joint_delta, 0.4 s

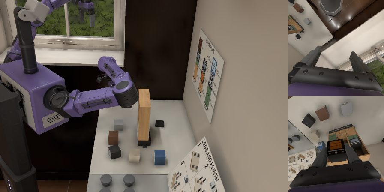R joints 126 57 68 130 -48 -121 161, 422 -238 275, 24 -32 -92, 79 62 -1, 56. L joints 153 3 18 44 45 -143 67, 526 201 565, 0 0 -100, 0 100 0, 94. Torso joints 829. Base. Camera -461 -1190 1069, 64 57 -51, 69 -72 5

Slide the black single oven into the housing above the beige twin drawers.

R340459464481278628495490 L500500500501499502499500 B500500500
